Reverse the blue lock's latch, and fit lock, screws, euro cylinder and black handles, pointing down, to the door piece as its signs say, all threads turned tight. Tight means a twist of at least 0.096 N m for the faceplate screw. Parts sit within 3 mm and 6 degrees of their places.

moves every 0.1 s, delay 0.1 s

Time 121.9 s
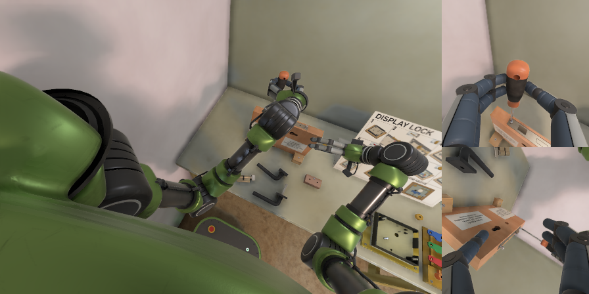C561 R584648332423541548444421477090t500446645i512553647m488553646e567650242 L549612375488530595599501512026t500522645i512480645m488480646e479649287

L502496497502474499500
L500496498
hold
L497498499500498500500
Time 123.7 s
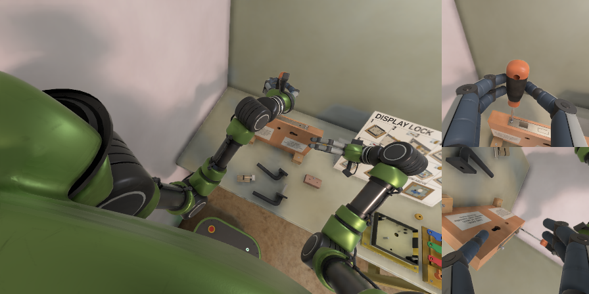C561 R584648332423541548444421477090t500446645i512553647m488553646e567650243 L548613376538530588592501460026t500522645i512480645m488480646e464653287

L493502505500555500500
L493502506500556500500t500470486
L492502507500554499500
L493499506500543499500
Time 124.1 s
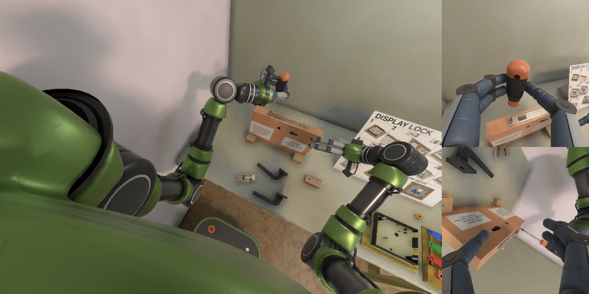C561 R584648332423541548444421477090t500446645i512553647m488553646e568650243 L548613376579530553556501417025t500522644i512480645m488480646e464649303

L494494504500527499500
L497492499500504500500
L500493495500479501500
L503495491500461501500
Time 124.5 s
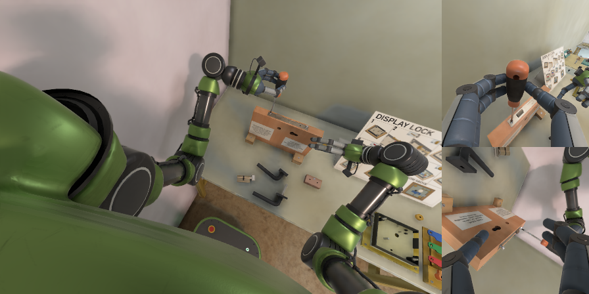C561 R584648332423541548444421477090t500446645i512553647m488553646e567650241 L547612376590529532533500406026t500522644i512480646m488480646e465646307

L503497490500451500500
L503497491501447499500
L503497493501447499500
L504497495501449499500
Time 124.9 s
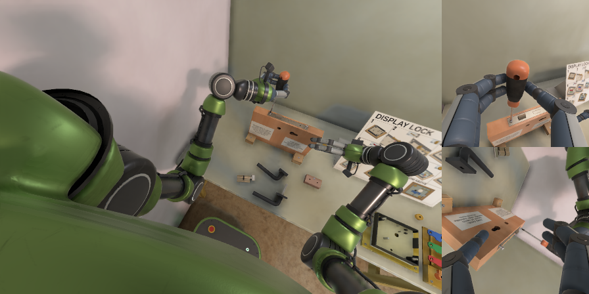C561 R584648332423541548444421477090t500446645i512553647m488553646e567650243 L548612376562531572575501434026t500522644i512480646m488480646e464652291

L504496495502452499500
L505496495502453499500
L506496496502452499500
L507496496502451499500
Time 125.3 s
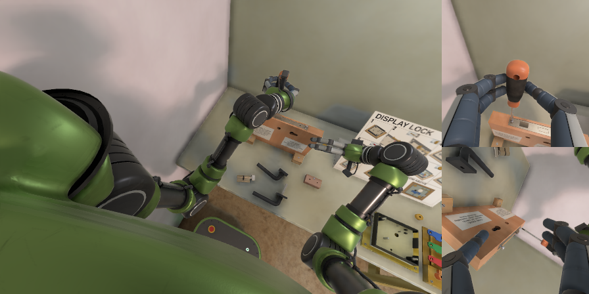C561 R584648332423541548444421477090t500446645i512553647m488553646e567650242 L548612375517531594598501481026t500522644i512480646m488480646e471651287

L507496496501456499500
L506496497501464499500
L503496497501475499500
hold
